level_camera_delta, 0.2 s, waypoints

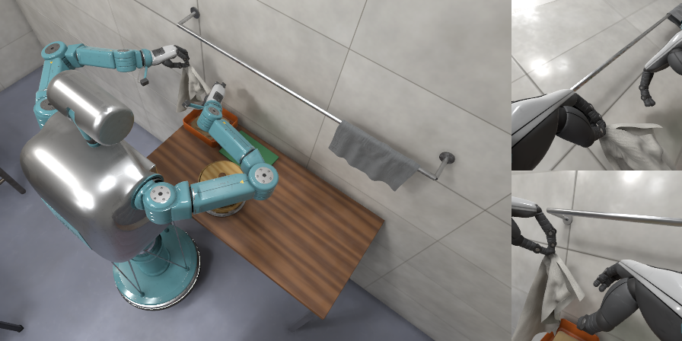R -116 1039 925, -32 76 57, 55 -34 76, 61, tips 15 9 125, 21 85 126, 4 85 126. L -214 976 1021, 57 77 30, -68 64 -35, 0, tips 16 -44 122, 21 -52 124, 4 -54 125. Base. Camera 1372, 5 87 50, 100 -6 0

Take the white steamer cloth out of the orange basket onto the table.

R493493519499500502502t500500500i500501500m500501500 L500500500500500501500t502489495i499508497m501505498 B500500500
